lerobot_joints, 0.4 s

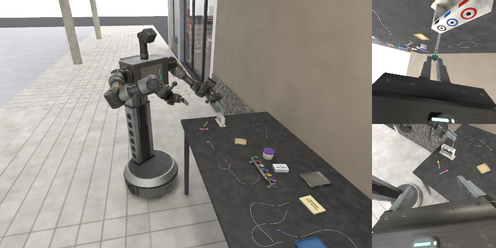R joints 87 41 -67 98 -67 29 -125, 535 -114 285, -6 77 -64, 97 19 14, 110. L joints 33 33 -17 116 -62 -59 -93, 637 265 154, 85 -14 -51, 15 99 -1, 14. Torso joints 757. Base. Camera 1476 -1091 891, -58 65 -49, 74 67 0
{"right_j1.pos": 87.3, "right_j2.pos": 40.5, "right_j3.pos": -67.1, "right_j4.pos": 98.5, "right_j5.pos": -67.1, "right_j6.pos": 28.6, "right_j7.pos": -125.4, "right_grip.pos": 100, "left_j1.pos": 33.3, "left_j2.pos": 33.1, "left_j3.pos": -17.1, "left_j4.pos": 115.8, "left_j5.pos": -61.7, "left_j6.pos": -59.5, "left_j7.pos": -92.7, "left_grip.pos": 13, "t1.pos": 756.9, "forward.pos": 0.0, "left.pos": 0.0, "turn_left.pos": 0.0}

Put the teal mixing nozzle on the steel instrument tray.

{"right_j1.pos": 87.4, "right_j2.pos": 40.5, "right_j3.pos": -67.1, "right_j4.pos": 98.6, "right_j5.pos": -67.1, "right_j6.pos": 28.6, "right_j7.pos": -125.3, "right_grip.pos": 100, "left_j1.pos": 63.4, "left_j2.pos": 40.0, "left_j3.pos": -48.4, "left_j4.pos": 109.1, "left_j5.pos": -84.6, "left_j6.pos": -50.1, "left_j7.pos": -45.0, "left_grip.pos": 8, "t1.pos": 756.3, "forward.pos": 0.0, "left.pos": 0.0, "turn_left.pos": 0.0}
